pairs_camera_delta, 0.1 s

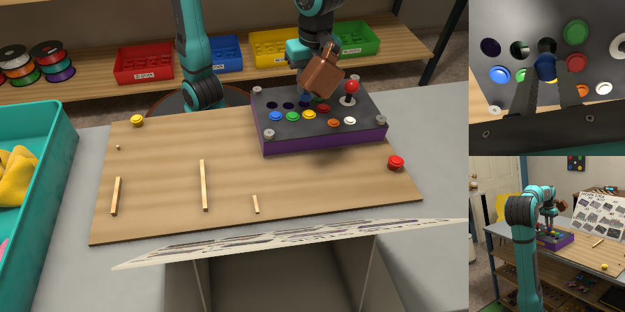R 176 -167 766, 6 66 75, 97 -20 10, 23. Camera 610, -6 -66 -75

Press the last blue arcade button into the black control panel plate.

position x=+2 y=-1 z=+16 rotation rx=+0.6 ry=+3.3 rz=+4.4 grip=-12
